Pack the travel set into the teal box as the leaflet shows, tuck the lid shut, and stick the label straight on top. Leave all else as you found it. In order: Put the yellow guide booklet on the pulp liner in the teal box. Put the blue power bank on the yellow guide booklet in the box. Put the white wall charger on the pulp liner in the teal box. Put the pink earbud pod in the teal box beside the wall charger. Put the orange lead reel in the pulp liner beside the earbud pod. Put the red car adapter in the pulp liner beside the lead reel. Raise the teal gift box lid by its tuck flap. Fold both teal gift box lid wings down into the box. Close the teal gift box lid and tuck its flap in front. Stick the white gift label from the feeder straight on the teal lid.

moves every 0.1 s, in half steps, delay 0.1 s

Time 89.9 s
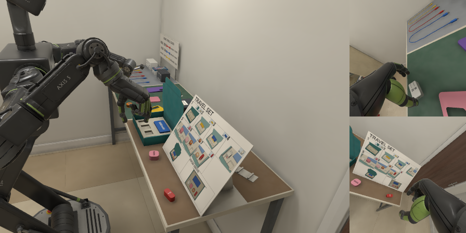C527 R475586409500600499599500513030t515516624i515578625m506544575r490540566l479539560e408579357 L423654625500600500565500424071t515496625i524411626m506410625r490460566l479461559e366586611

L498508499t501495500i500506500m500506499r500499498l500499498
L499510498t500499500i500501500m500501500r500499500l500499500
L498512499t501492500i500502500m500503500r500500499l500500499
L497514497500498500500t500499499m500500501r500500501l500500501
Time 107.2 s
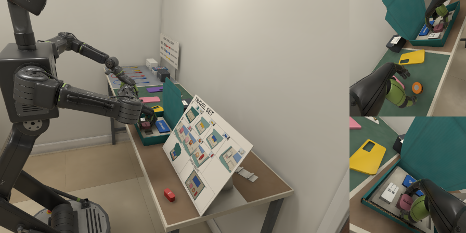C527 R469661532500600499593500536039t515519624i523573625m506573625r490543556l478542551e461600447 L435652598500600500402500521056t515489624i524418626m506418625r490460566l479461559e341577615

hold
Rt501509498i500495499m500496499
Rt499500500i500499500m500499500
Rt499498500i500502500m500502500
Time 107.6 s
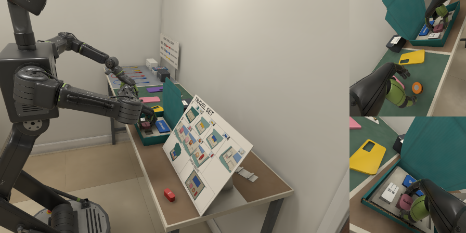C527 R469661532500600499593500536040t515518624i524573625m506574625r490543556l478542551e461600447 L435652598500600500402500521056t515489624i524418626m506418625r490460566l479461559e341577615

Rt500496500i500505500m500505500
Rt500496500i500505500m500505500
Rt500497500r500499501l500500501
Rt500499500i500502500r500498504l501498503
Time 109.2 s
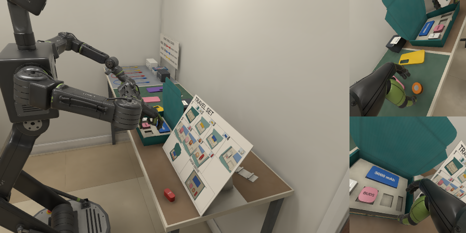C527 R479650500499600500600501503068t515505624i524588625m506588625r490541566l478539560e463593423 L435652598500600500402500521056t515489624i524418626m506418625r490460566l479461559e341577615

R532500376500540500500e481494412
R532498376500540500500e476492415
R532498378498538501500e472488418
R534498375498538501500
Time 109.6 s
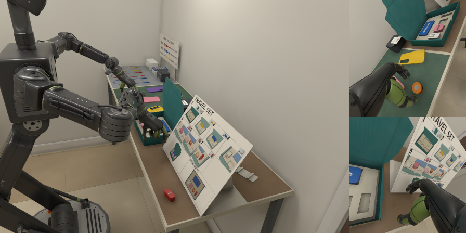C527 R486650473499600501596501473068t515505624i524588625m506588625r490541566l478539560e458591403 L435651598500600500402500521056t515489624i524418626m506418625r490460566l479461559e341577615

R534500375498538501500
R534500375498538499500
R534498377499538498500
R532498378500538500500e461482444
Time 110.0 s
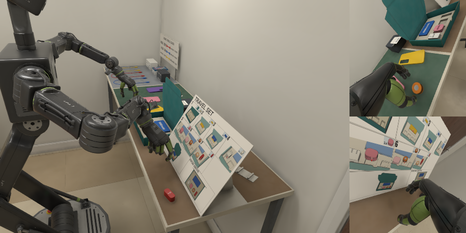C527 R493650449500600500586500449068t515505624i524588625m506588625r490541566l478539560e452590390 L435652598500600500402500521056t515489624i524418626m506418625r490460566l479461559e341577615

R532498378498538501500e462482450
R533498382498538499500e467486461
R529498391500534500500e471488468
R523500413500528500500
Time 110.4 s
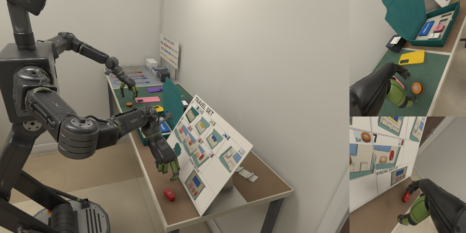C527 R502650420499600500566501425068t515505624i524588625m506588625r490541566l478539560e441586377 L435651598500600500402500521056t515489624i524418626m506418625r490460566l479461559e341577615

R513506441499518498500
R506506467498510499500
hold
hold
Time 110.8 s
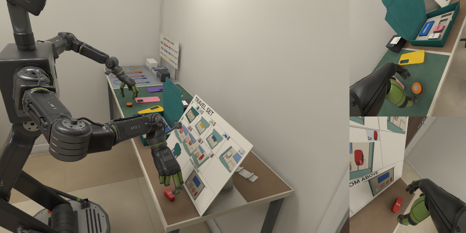C527 R504651412499600500559500419068t515505624i524588625m506588625r490541566l478539560e440585376 L435651597500600500402500521056t515489624i524418626m506418625r490460566l479461559e341577615

R498498501
hold
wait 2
R497498503
hold
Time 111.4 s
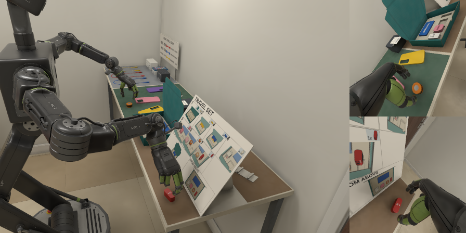C527 R504651412500600500559500419068t515505624i524588625m506588625r490541566l478539560e440585376 L435651597500600500402500521056t515489624i524418626m506418625r490460566l479461559e341577615

hold
hold
L499516498t500499500i500501500
L499536496502502499500i500500499
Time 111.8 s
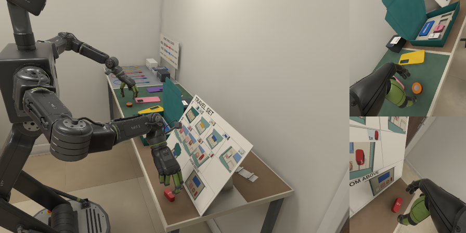C527 R504651412500600500559500419068t515505624i524588625m506588625r490541566l478539560e440586376 L435653597500600500402500521056t515489624i524418626m506418625r490460566l479461559e342577615

L499542498t500494500i500502500m500503500
L499540498t500497500i500502500m500502500
L498534499500500500500t500494499i500504500m500504499r500500499
L498526501t500501500i500501500m500501500r499500500
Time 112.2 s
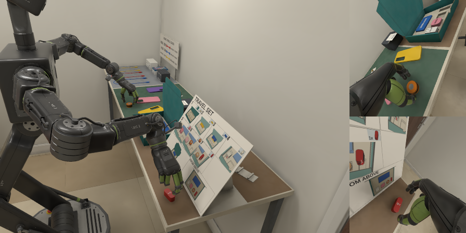C527 R504651412500600500559500419068t515505624i524588625m506588625r490541566l478539560e440586376 L436662597500600500402500521049t515484624i524421625m506421625r490460566l479461559e345580615

R498498499 L498514499
Lm500499500
Lt500501500
Lt500494500i500506500m500506500
Lt500498500i500501500m500501500
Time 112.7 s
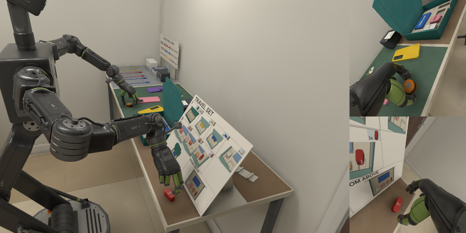C527 R504651412500600500559500419068t515505624i524588625m506588625r490541566l478539560e440586376 L435664597500600500402500521050t515486624i524421625m506421625r490460566l479461559e346580615

Lt500492499i500503499m500503499r500500499l500499499
Lt500496500i500505500m500505500r501500500l500500501
Lt500496500i500505500m500504500l500500501
Lt500497501m500504501r500500501
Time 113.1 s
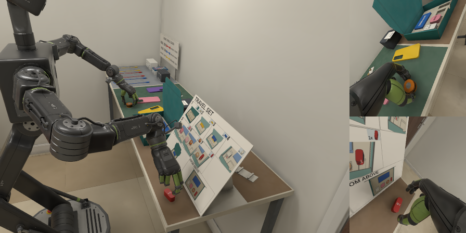C527 R504651412500600500559500419068t515505624i524588625m506588625r490541566l478539560e440586376 L436664597500600500402500521039t515479624i524425625m506425625r490460565l479461559e346580615

Lt500497500i500505500m500505500
Lt500501500i500501500m500502500
Lt500494499i500502500m500503499r500500499l500500499
Lt501486497i499504499m500504498r500500497l501500497
Lt501482495i499507498m500506497
Lt501484496m500507497r500500497l501499497
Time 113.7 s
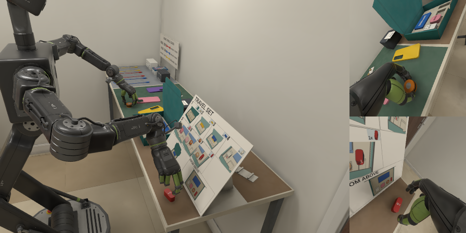C527 R504651412500600500559500419068t515505624i524588625m506588625r490541566l478539560e440586376 L436664597500600500402500521032t515476624i523430625m506429625r490460564l479461558e346580615

Lt501484496i499509498m500510497r500500497l501499497
Lt501487497i499508499m500509498
Lt500490498i500506499m500507499r500500497l500500498
L498494501r500499497l500500498
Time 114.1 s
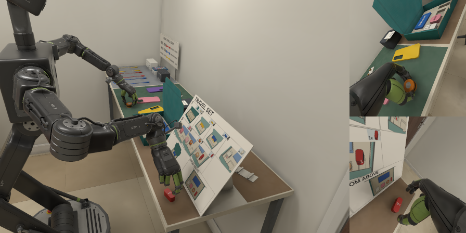C527 R504651412500600500559500419068t515505624i524588625m506588625r490541566l478539560e440586376 L436664597500600500402500521031t515476624i523431625m507429625r490460561l479460555e346580615

L498472501l500500498e496486501
L499444498t501488498i499505499r500499498l500499498
L505424486500498500500
L511422470500494500500m499507498r500499498l500499499
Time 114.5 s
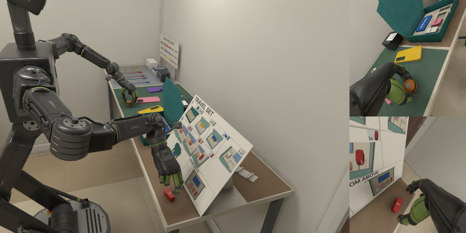C527 R504651412500600500559500419068t515505624i524588625m506588625r490541566l478539560e440585376 L436656597500600500402500521031t515476624i524431625m507429625r490459558l479460552e343577615

L529446437500488500500
L545476403500482500500t501487497l500499499
L553494387500478500500t501486496i499507498m500508497r499499499e597492491
L555498384498476501500t501484496m500509497
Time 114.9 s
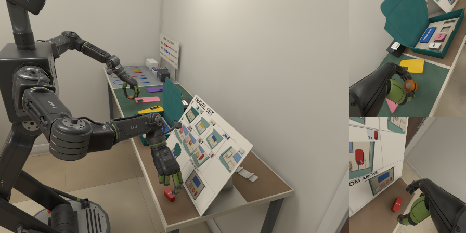C527 R504651412500600500559500419068t515505624i524588625m506588625r490541566l478539560e440585376 L443647581500600501401500511031t515476624i524431625m506429625r490459556l478459551e356575614

L553496385498476501500t501483496i499508498r499498499
L549498386498476501500
L549498386499476498500r500499500e623512447
L551498387499478498500e623510433
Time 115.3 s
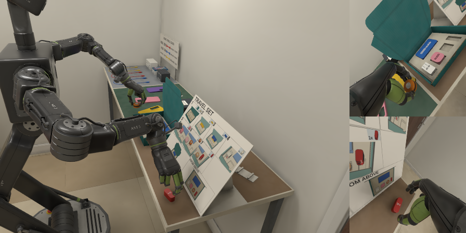C527 R504651412500600500559500419068t515505624i524588625m506588625r490541566l478539560e440585376 L455647556499600500400499493031t515476624i524431625m506429625r489457556l478458551e382577606

L553498387499478498500e615514418
L551500387500476500500e609516410
L549498388498476501500e600510400
Re500500500 L546502393498478499500
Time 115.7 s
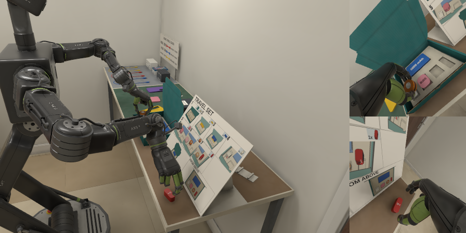C527 R504652412499600500559500419068t515505624i524588625m506588625r490541566l478539560e440586376 L465647534499600500403499478031t515476624i524431625m506429625r490457556l478458551e400579592

L534522417499484498500
L522542449499490498500
L509556479
L501544496
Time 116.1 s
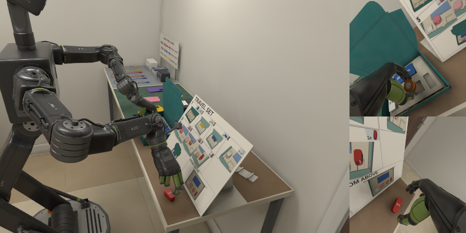C527 R504652412499600500559500419068t515505624i524588625m506588625r490541566l478539560e440586376 L474654515499600499406499465031t515476624i524431625m506429625r490457556l478458551e415586572

L496524501
hold
hold
L496504501502500501500
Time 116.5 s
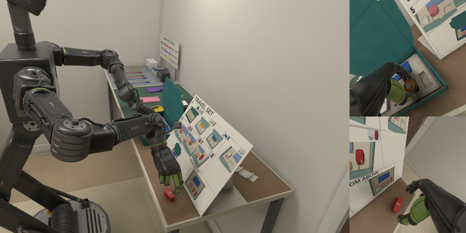C527 R504651412500600500559500419068t515505624i524588625m506588625r490541566l478539560e440586376 L474659515500600499406499465031t515476624i524431625m506429625r490457556l478458551e415588572

L497510503
L497512503
L497510503
hold
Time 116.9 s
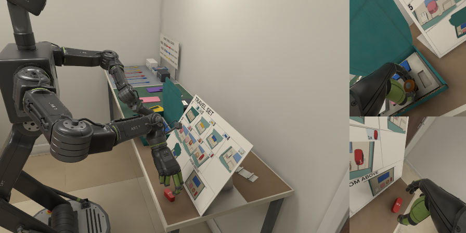C527 R504652412500600500559500419068t515505624i524588625m506588625r490541566l478539560e440586376 L474661515499600500406499465031t515476624i524431625m506429625r490457556l478458551e415590571

L498500501
L498498501
hold
hold
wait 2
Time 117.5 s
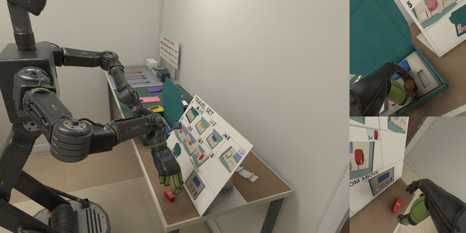C527 R504652412500600500559500419068t515505624i524588625m506588625r490541566l478539560e440586376 L474662515499600500406499465031t515476624i524431625m506429625r490457556l478458551e415590571

L499496502
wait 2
L497498503
hold
Lt501491498i499504499m500505498
Lt499500500i500501500m500501500
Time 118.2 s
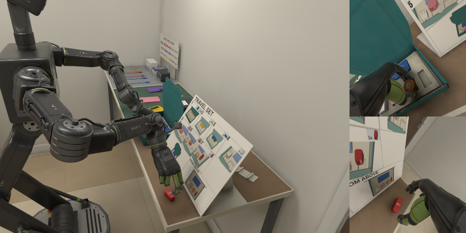C527 R504652412500600500559500419068t515505624i524588625m506588625r490541566l478539560e440586376 L474662515499600500406499465031t515476624i524431625m506429625r490457556l478458551e414590572

Lt500502500i500498500m500498500
Lt500504500i500496500m500496500
Lt500505500i500493500m500494500r500501502l500501501
Lr500500504l500500503
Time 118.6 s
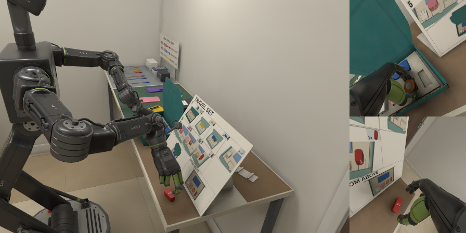C527 R504652412500600500559500419068t515505624i524588625m506588625r490541566l478539560e440586376 L474662515499600500406499465039t515480624i524427625m506425625r490457556l478458551e414590572

Lm500498500r500501504l500501504
Ll501503504
Lr500503504l501502505
Lr500502504
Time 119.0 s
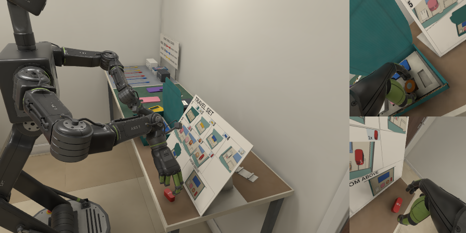C527 R504652412500600500559500419068t515505624i524588625m506588625r490541566l478539560e440586376 L474662515499600500406499465045t515483624i524424625m506423625r490458560l478461556e414590572

L498484501r500501504
L498458501l501500502
L487436514500498500500r500500502
L468426535500496500500e483454538
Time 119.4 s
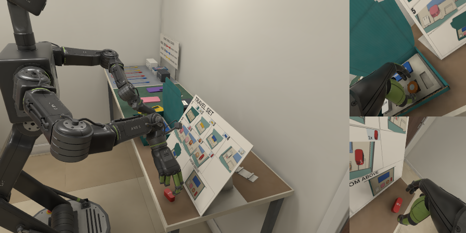C527 R504652412499600500559500419068t515505624i524588625m506588625r490541566l478539560e440586376 L473654516499600500407499464045t515483624i524424625m506423625r490460565l479461560e414586574

L449426557500494500500e468450558
L435434575500494500500e451456575
L427444583501494502500e436462581
Re500500500 L425444586500492500500e427462577
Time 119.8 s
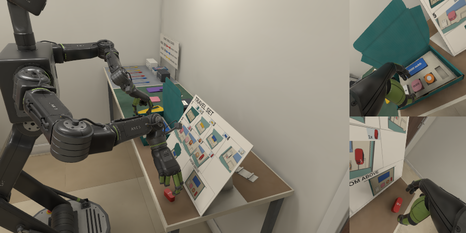C527 R504651412499600500559500419068t515505624i524588625m506588625r490541566l478539560e440585376 L461640531500600500408500460045t515483624i524424625m506423625r490460566l479461560e403576589

L427448585500492500500e416466576
L425450586501492502500e409472569
L425442586501492502500e402472561
L425444586501494502500e389474558
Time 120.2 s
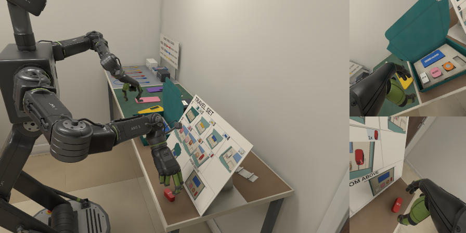C527 R504651412500600500559500419068t515505624i524588625m506588625r490541566l478539560e440585376 L445628550500600500411500455045t515483624i524424625m506423625r490460566l479461560e383569604

L426448588501494502500
L426446588500492500500
L425444586500492500500
L425446586501492502500
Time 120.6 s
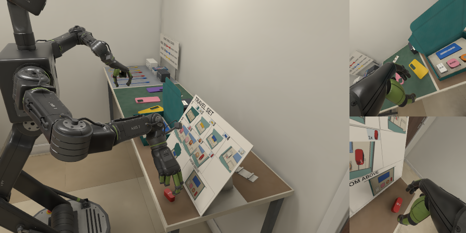C527 R504651412499600500559500419068t515505624i524588625m506588625r490541566l478539560e440586376 L429616569500600500413500450045t515483624i524424625m506423625r490460566l479461560e355567613

L427446585501492502500
L427446585500492500500
L427446585500494500500
L427446585501494502500
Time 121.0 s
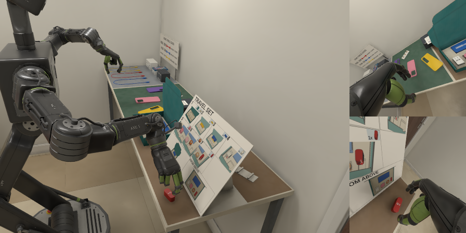C527 R504651412500600500559500419068t515505624i524588625m506588625r490541566l478539560e440586376 L414605587500600500416500446045t515483624i524424625m506423625r490460566l479461560e327572613

L425446586501492502500
L427446583500492500500
L430448580500492500500
L435452575501494502500e462528481
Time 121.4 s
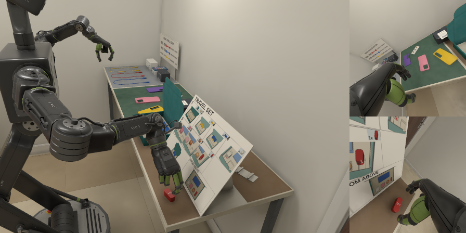C527 R504651412500600500559500419068t515505624i524588625m506588625r490541566l478539560e440586376 L398593606501600500419500441045t515483624i524424625m506423625r490460566l479461560e311579607

L447462559501494502500e477522490
L462472543e488512493
L477484524
L490492509
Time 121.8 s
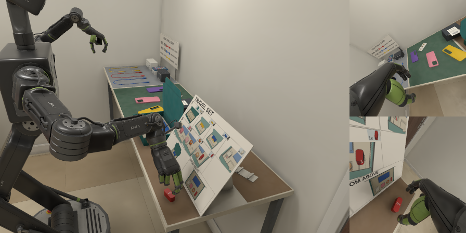C527 R504651412500600500559500419068t515505624i524588625m506588625r490541566l478539560e440586376 L390587615500600500421500439045t515483624i524424625m506423625r490460566l479461560e308582605

hold
hold
hold
L500498500
R500508500502500499500t501503500i500498500m500498500
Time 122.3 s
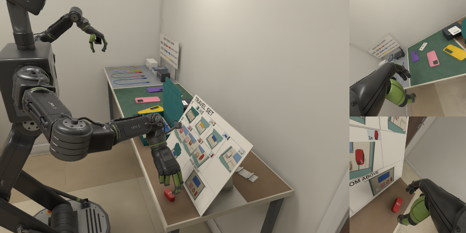C527 R504651412500600500559500419068t515505624i524588625m506588625r490541566l478539560e440586376 L389587616500600500421500439045t515483624i524424625m506423625r490460566l479461560e307582605

R501524504t501509500i500496500m500496499r500500498l501500498
R501536504t500502500i500498500m500499500r500500499l501500500
R501540504t500508500i500495500m500495500r500500498l500500499
R501536502499498498500t500498500i501500500m500500501r500500501l500500501
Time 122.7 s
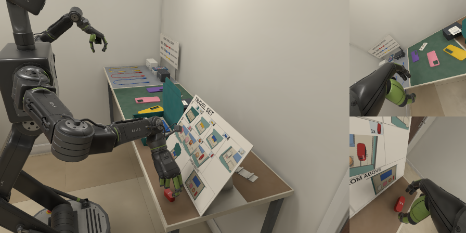C527 R504657413499600500559501419061t515510625i524585625m506586625r490541565l479539559e441588377 L389587616500600500421500439045t515483624i524424625m506423625r490460566l479461560e307582605

R500530500t500498500i500501500
R500518500i500502500
R498508499
hold
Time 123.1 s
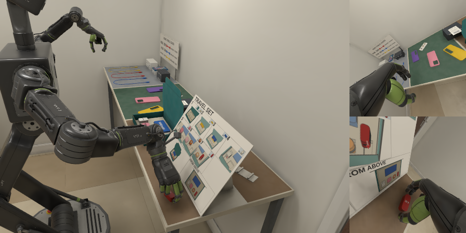C527 R505663413500600500559500420061t515509625i524585625m506585626r490541566l479539560e442590378 L389587616500600500421500439045t515483624i524424625m506423625r490460566l479461560e307582605

hold
Rt500511500i500489500m500488500 L498498499
Rt500504500i500498500m500497499l500500499
Rt500503500i500497500m500496499l501500500
